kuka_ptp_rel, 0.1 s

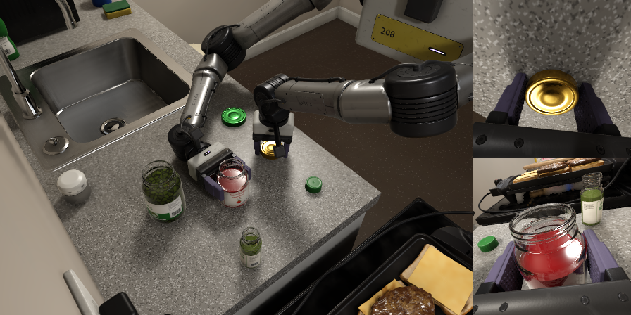R joints 46 38 -61 76 -26 55 -101, 572 -125 54, 7 100 0, 100 -7 0, 71. L joints 93 -10 -117 88 95 -63 133, 402 -153 13, 0 -1 -100, 60 -80 0, 60. Torso joints 456. Base. Camera 953 277 740, -47 -48 -74, -69 72 -3

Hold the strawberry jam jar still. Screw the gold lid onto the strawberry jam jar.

R: GRIP(60.8)
L: PTP_REL {A1 0.48, A2 0.20, A3 0.44, A4 0.28, A5 0.36, A6 -0.37, A7 0.42}
L: GRIP(49.7)
